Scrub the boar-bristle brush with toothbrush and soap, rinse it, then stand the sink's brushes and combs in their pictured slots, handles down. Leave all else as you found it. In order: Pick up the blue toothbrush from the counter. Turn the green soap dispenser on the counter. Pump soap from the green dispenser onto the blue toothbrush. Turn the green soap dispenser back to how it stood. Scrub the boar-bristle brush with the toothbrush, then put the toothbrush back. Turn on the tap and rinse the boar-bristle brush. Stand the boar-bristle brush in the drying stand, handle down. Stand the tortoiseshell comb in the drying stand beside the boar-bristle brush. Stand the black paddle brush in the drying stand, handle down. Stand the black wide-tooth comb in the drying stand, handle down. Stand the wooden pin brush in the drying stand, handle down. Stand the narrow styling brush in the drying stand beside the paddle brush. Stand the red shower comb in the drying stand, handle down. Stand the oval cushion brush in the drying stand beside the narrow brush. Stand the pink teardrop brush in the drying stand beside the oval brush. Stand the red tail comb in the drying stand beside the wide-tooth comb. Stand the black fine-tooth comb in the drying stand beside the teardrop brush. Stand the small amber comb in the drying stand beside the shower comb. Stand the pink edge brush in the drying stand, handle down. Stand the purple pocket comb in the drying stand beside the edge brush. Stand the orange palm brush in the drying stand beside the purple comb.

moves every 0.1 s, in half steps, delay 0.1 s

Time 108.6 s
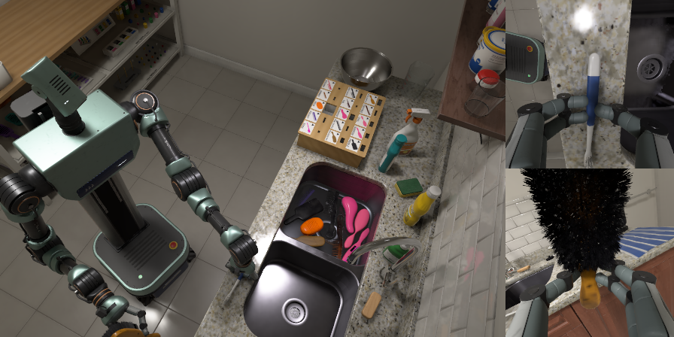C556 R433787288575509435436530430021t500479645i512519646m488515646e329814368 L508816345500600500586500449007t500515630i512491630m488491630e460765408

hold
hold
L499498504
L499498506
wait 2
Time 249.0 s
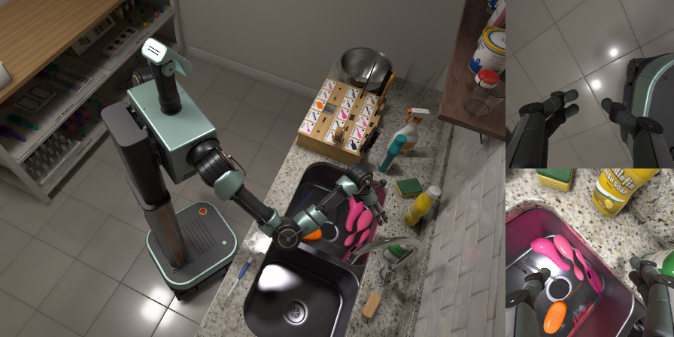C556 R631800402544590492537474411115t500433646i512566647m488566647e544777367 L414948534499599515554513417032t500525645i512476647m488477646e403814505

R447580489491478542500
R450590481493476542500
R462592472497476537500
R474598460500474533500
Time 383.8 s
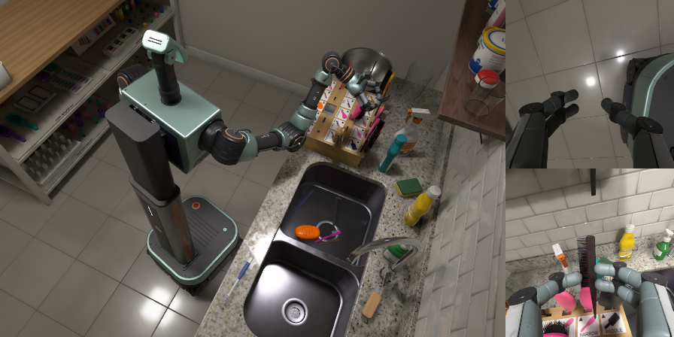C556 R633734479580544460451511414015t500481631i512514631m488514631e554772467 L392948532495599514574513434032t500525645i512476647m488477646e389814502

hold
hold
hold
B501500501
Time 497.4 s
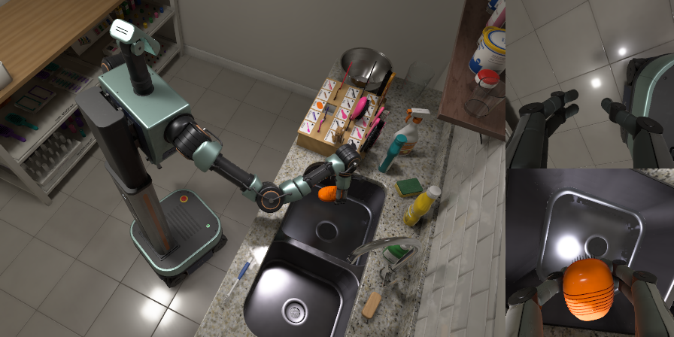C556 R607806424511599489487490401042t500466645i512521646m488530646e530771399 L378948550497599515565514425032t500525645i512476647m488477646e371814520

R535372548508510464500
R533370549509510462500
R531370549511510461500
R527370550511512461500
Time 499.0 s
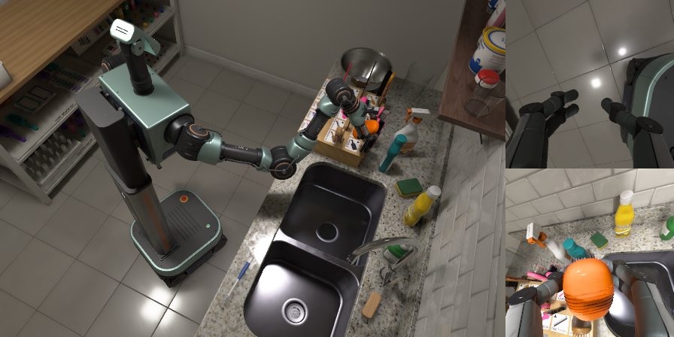C556 R623740451569572494467524409042t500466645i512521646m488530646e542760428 L378948550497599515565513425032t500525645i512476647m488477646e371814520

hold
hold
hold
hold
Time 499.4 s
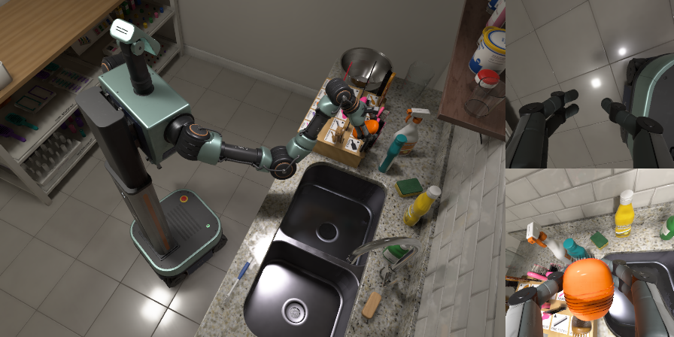C556 R623740451569572494467524409042t500466645i512521646m488530646e542760428 L378948550497599515565513425032t500525645i512476647m488477646e371814520

hold
hold
hold
hold
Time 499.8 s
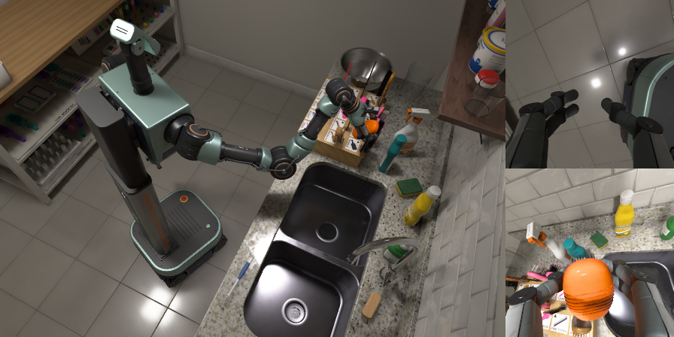C556 R623740451569572494467524409042t500466645i512521646m488530646e542760428 L378948550497599515565513425032t500525645i512476647m488477646e371814520

B501501501
B506508510
B513520526
B520532540
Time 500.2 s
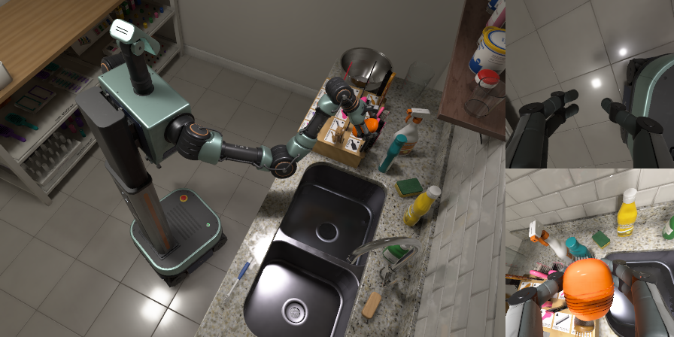C556 R624740455569572496469525408042t500466645i512521646m488530646e542760430 L376948551496599515566514426032t500525645i512476647m488477646e370814521

B523535544
B519528535
B509514517
hold
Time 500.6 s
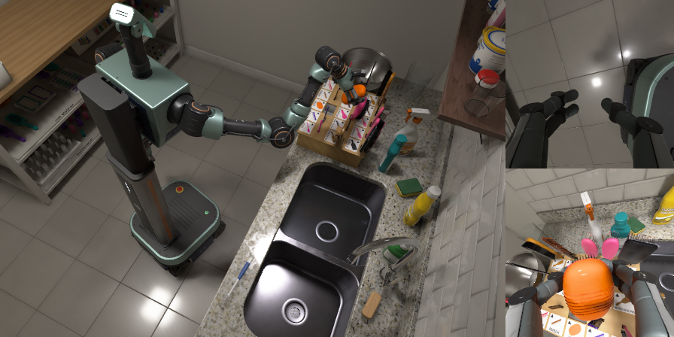C556 R619740499569572502479523405042t500466645i512521646m488530646e542760460 L364949563495599513573513433032t500525645i512476647m488477646e361814531

hold
hold
hold
hold
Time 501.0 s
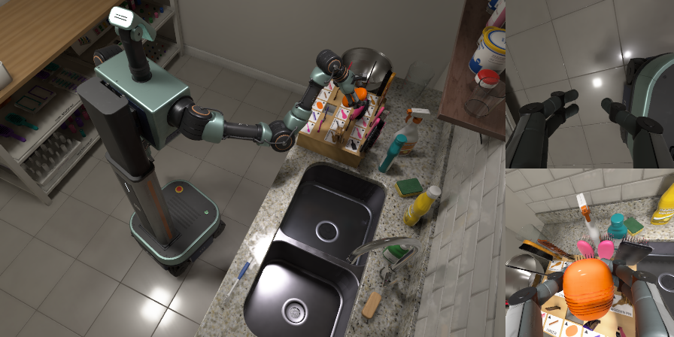C556 R620740492569572503478525406042t500466645i512521646m488530646e542760460 L364948560495599515573514433032t500525645i512476647m488477646e360814530

hold
hold
hold
hold
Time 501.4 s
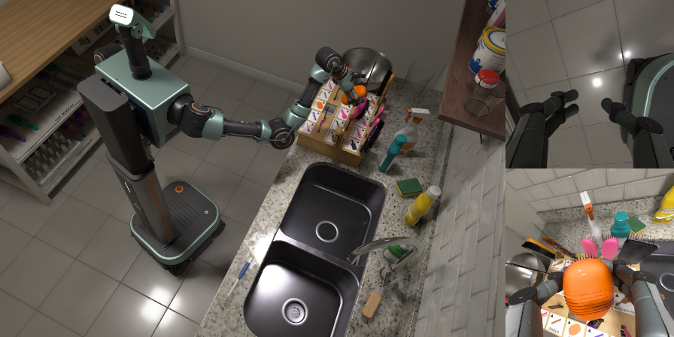C556 R620740494569572503479524405042t500466645i512521646m488530646e542760461 L364948561495599514573513433032t500525645i512476647m488477646e361814531

hold
R493510520495506493500
R488524537489514486500
R482542556482522479500
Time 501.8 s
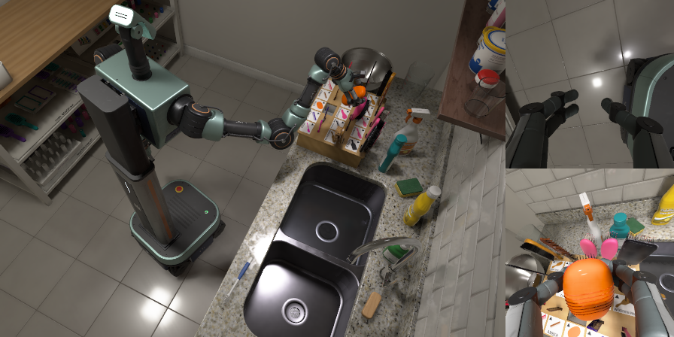C556 R620741496571570499477523405042t500466645i512521646m488530646e541761462 L364948561495599514573514433032t500525645i512476647m488477646e361814531

R478548567479528475500
R471554572477528472500
R464556572474528468500
R461556566469526465500
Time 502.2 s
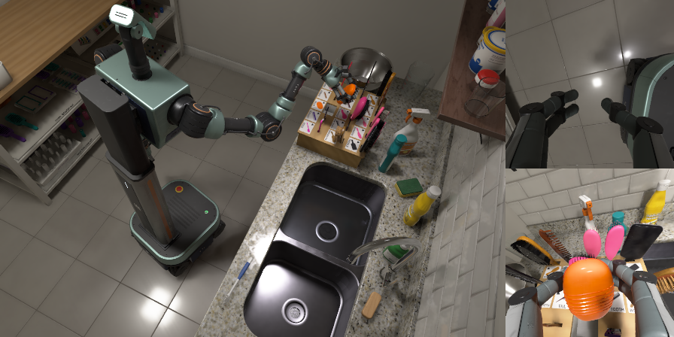C556 R616752509580555476463514408042t500466645i512521646m488530646e531774481 L364948561495599514573513433032t500525645i512476647m488477646e361814531

R457560565467522465500
R458558559468518467500
R460558548470514471500
R474546527481508483500
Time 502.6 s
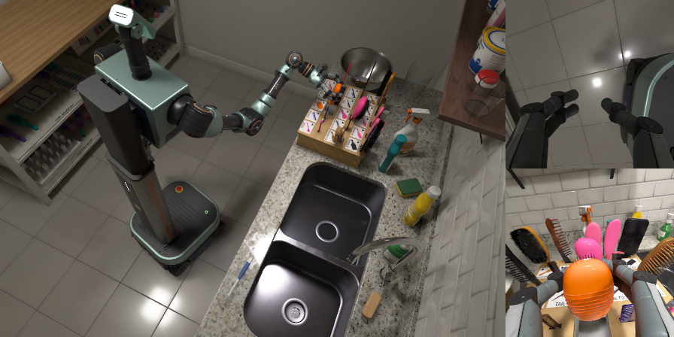C556 R608764522584528454451503413042t500466645i512521646m488530646e513784496 L364948561495599514573513433032t500525645i512476647m488477646e361814531

R489534506493502493500
R499518496
hold
hold
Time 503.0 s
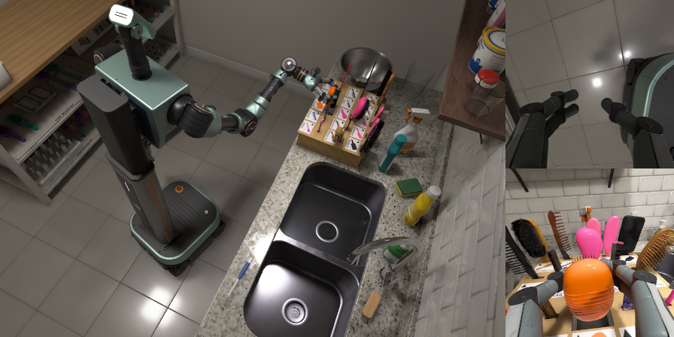C556 R606770525585520451450501413042t500466645i512521646m488530646e507788498 L364948561495599514573513433032t500525645i512476647m488477646e361814531

hold
hold
hold
R499496496
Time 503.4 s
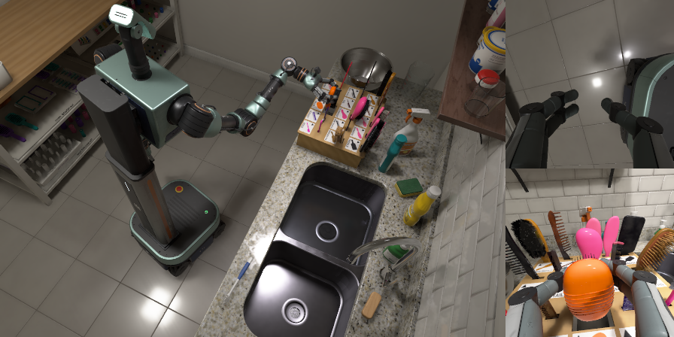C556 R606770525585521451450501413042t500466645i512521646m488530646e507788498 L364948561495599514573513433032t500525645i512476647m488477646e361814531

R499496496
hold
hold
R499500496
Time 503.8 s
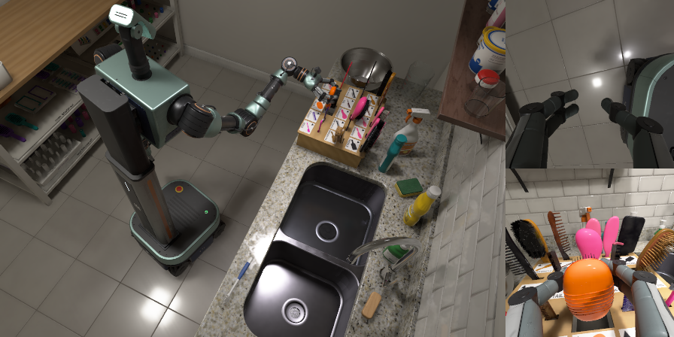C556 R606770524585521451450501413042t500466645i512521646m488530646e507788498 L364948561495599514573513433032t500525645i512476647m488477646e361814531

R497504496502504500500
R498508498
R498508498504504499500
R498508498504504499500
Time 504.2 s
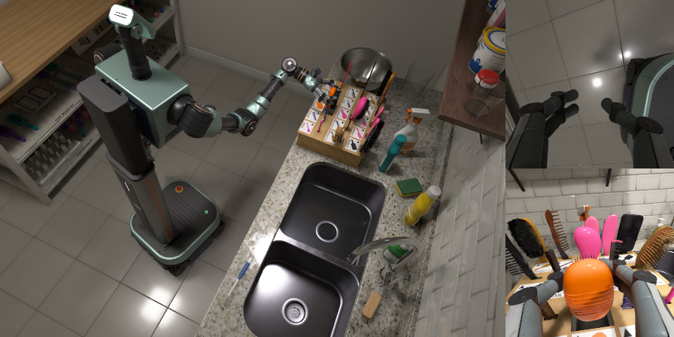C556 R606771524584521450448502414042t500466645i512521646m488530646e507788498 L364948561495599514573513433032t500525645i512476647m488477646e361814531

R498508498502506500500
R498508498502504500500
R498508498
R498510498
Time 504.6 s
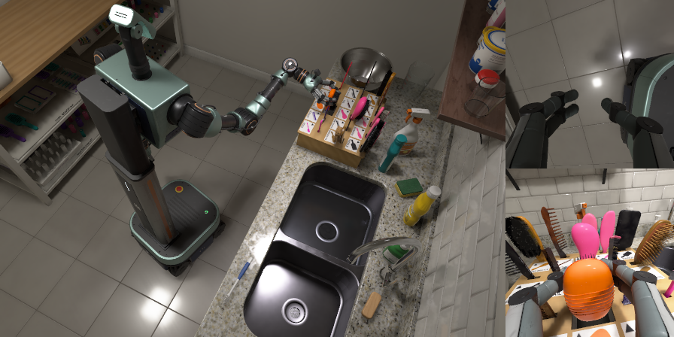C556 R606774524582522448446503416042t500466645i512521646m488530646e508787499 L364948561495599514573513433032t500525645i512476647m488477646e361814531

R498510498
R498510498
R500510498
R500508498
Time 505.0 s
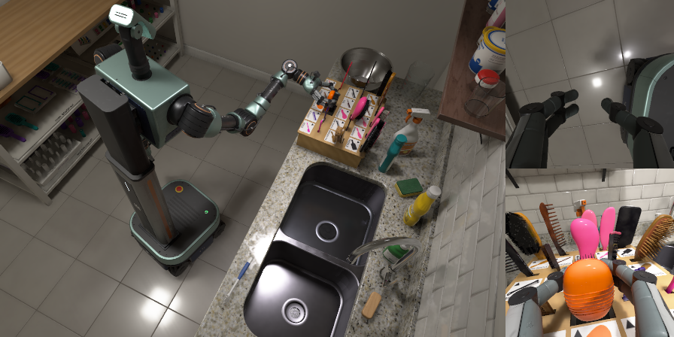C556 R606776524582522448446504416042t500466645i512521646m488530646e507788498 L364948561495599514573513433032t500525645i512476647m488477646e361814531

hold
R498500498
hold
hold
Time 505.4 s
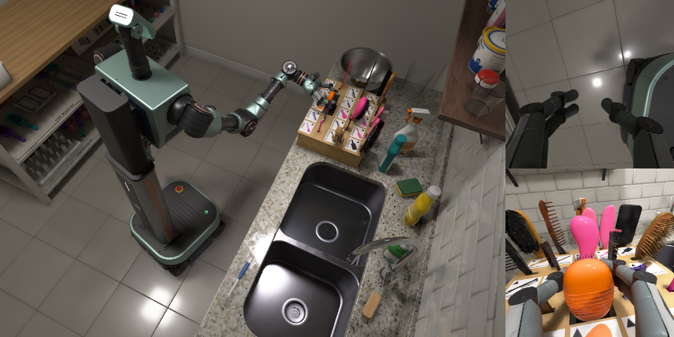C556 R606777524582522448446504416042t500466645i512521646m488530646e507788498 L364948561495599514573513433032t500525645i512476647m488477646e361814531

hold
R500506498
R500514498500500498500
R498520498
